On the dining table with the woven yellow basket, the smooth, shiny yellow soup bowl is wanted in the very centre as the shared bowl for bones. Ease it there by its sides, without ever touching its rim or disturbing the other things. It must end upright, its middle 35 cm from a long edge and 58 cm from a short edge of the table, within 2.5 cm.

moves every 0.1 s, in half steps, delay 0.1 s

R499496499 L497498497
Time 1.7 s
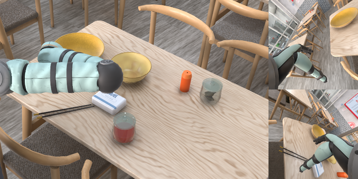C541 R438756555500600500495500600081t513490603i518589604m503590605e489691481 L357742575500600500505500400081t513510603i518411604m503410605e285711556

R505496509500500497500
R513494526500502492500 L499496499
R523492546498504486500e493452561
R535488563498506480500e496478558
R543484571500506479500e499538544
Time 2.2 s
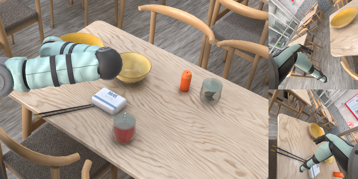C541 R444755565510599498498502600081t513490603i518589604m503590605e488685492 L357742575500600500505500400081t513510603i518411604m503410605e285711556

R545486576500506476500
R543488577499506472500
R542486578497506470500
R541486581497506470500
R541488581499508469500
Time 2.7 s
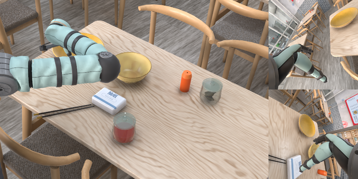C541 R456752585532595495504504600081t513490603i518589604m503590605e487700504 L357742575500600500505500400081t513510603i518411604m503410605e285711556

R541488581500508467500
R543488580499508466500
R542490576499508466500
R539490573499508466500
R540490571499508466500
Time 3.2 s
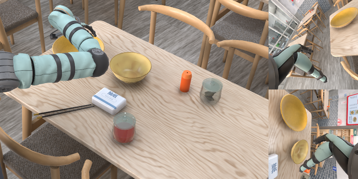C541 R470750608558581488514505599081t513490603i518589604m503590605e478711523 L357742575500600500505500400081t513510603i518411604m503410605e285711556

R538492571499506466500
R535492568499506466500
R534492564500506467500
R531494555500506470500
R524494541500504476500
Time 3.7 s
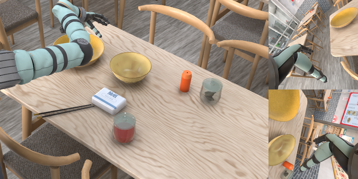C541 R482747629579558480523502597081t513490603i518589604m503590605e461714543 L357742575500600500505500400081t513510603i518411604m503410605e285711556

R513496526499502484500
R505498509500500492500
hold
hold
R497496497
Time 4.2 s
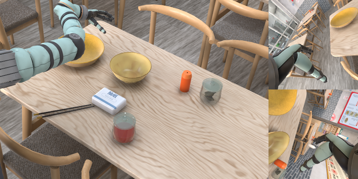C541 R484747633583551479524500597081t513490603i518589604m503590605e457714547 L357742575500600500505500400081t513510603i518411604m503410605e285711556

R496500498 L497500497e499496501
R496510498e494524503 L497510497e494478508
R497524497e494548503 L497524500e494470517
R499540499e496566501 L497536500e496480520
R499548499e494574503 L499546499e499490520
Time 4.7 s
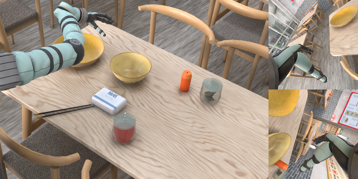C541 R484753633583551479524500597081t513490603i518589604m503590605e456723547 L357748575500600500505500400081t513510603i518411604m503410605e284706559

R499548499499500499500e494572503 L499546499499500499500e502500517
R497542497e496566504 L499542499e503506516
R497534497500500500500e500560503 L497536497e505510514
R499532496e501556504 L497532497e505512514
R499534496e498558504 L497534497e506512516
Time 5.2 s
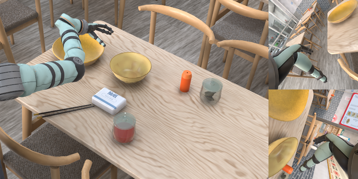C541 R484766633583552479524501597081t513490603i518589604m503590605e457742547 L357761575500600500505500400081t513510603i518411604m503410605e285707564

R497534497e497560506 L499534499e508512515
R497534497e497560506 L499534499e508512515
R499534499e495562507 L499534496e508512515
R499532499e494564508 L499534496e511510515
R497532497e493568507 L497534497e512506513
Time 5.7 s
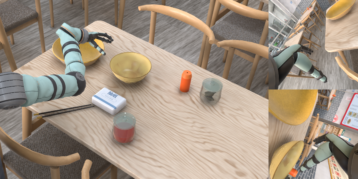C541 R484776633583552479524501597081t513490603i518589604m503590605e457756547 L357770575500600500505500400081t513510603i518411604m503410605e287709567

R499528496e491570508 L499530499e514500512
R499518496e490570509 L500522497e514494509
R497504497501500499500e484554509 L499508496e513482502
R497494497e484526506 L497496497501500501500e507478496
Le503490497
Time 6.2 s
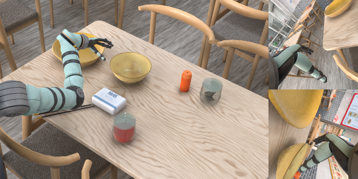C541 R484782633583552480523500597081t513490603i518589604m503590605e455775548 L357777575500600500505500400081t513510603i518411604m503410605e290707569

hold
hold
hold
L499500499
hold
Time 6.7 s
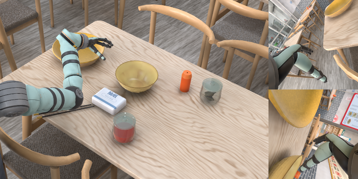C541 R484782633583551480524500597081t513490603i518589604m503590605e454775548 L357777575500600500505500400081t513510603i518411604m503410605e291705569

R500502494500502500500
R506512492500506500500
R513524488500510500500
R519534485500512500500
R525540483501514499500
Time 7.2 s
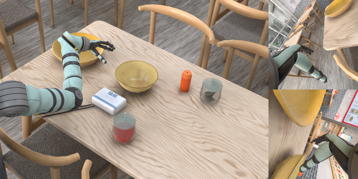C541 R487786631582551475529500596081t513490603i518589604m503590605e453776548 L357777575500600500505500400081t513510603i518411604m503410605e291705569

R531546480501518499500
R534548478500518500500
R535544479500518500500
R535536479500516500500
R531526480500514500500
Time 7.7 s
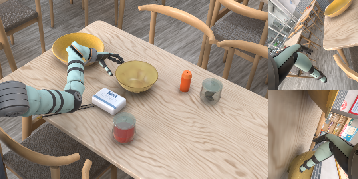C541 R497800625576551460546500589081t513490603i518589604m503590605e452778547 L357777575500600500505500400081t513510603i518411604m503410605e291705569

R526514481500510500500
R521506484500506500500
R516502485
R516500485500502500500
R521498484500506500500
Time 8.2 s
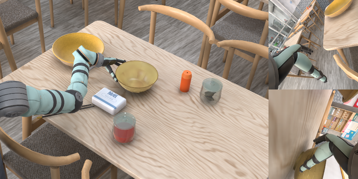C541 R503803621574551456551500586081t513490603i518589604m503590605e453778547 L357777575500600500505500400081t513510603i518411604m503410605e291705569

R528496480500512500500
R531494475500516500500
R534494466500516500500
R534496461500514500500
R532496458501512499500
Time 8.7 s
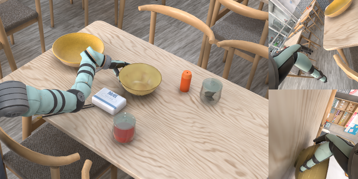C541 R513804613567551446562500578081t513489603i518589604m504590605e456777545 L357777575500600500505500400081t513510603i518411604m503410605e291705569

R528494456501508499500
R525494456500506500500e521500476
R519496461500506500500
R514496468
R508496479499504499500
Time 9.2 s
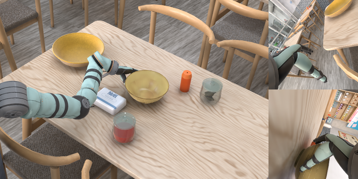C541 R519804603564552443567500575081t513489603i518589604m504590605e460778539 L357777575500600500505500400081t513510603i518411604m503410605e291705569

hold
R499494499500500500500
hold
R497496497
hold
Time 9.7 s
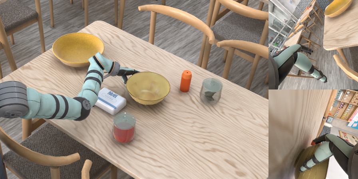C541 R520804602563551442567500574081t513489603i518589604m504590605e461778537 L357777575500600500505500400081t513510603i518411604m503410605e291705569

R493492504
R479482519
R466470531
R458454540
R457440542
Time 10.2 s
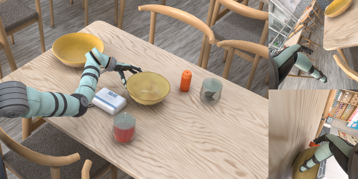C541 R515799607563551442567500574081t513489603i518589604m504590605e459777541 L357777575500600500505500400081t513510603i518411604m503410605e291705569

R461430538
R467422532
R470418527
R476424522
R482434516
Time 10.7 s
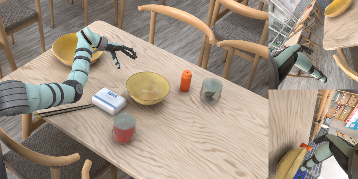C541 R505778618563551442567500574081t513489603i518589604m504590605e452769554 L357777575500600500505500400081t513510603i518411604m503410605e291705569

R488454508
R493476501
hold
hold
hold
hold
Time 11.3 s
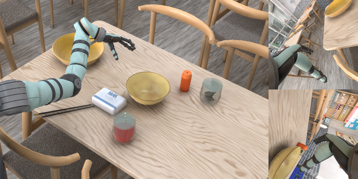C541 R504772619563551442567500574081t513489603i518589604m504590605e451766557 L357777575500600500505500400081t513510603i518411604m503410605e291705569

hold
R496492496
hold
hold
R499496496
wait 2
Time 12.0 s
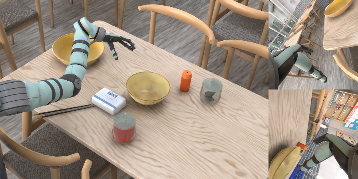C541 R504772619563551442567500574081t513489603i518589604m504590605e451767556 L357777575500600500505500400081t513510603i518411604m503410605e291705569

R497496497
hold
hold
hold
hold
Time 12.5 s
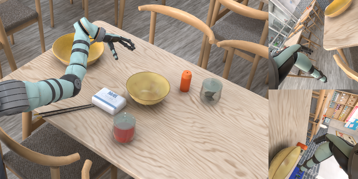C541 R504772619563551442567500574081t513489603i518589604m504590605e451767556 L357777575500600500505500400081t513510603i518411604m503410605e291705569

done
